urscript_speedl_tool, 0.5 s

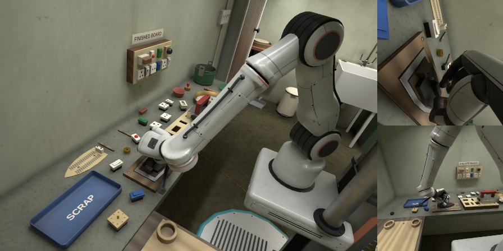R -5 601 650, 30 74 61, -90 -1 44, 11, tips 24 43 154, 25 90 156, 9 62 105, -14 57 94, -30 55 85. Camera 642, 10 56 82, 99 -17 0

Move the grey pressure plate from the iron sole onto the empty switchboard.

speedl(in_tool([0.004, 0.001, 0.005, 0.00, 0.00, 0.00]), a=5)
rq_move(249)
set_thumb([0.000, 0.009, 0.000])
set_index([0.003, -0.014, 0.001])
set_middle([0.000, 0.000, 0.000])
set_ring([0.000, 0.000, 0.000])
set_little([0.000, 0.000, 0.000])
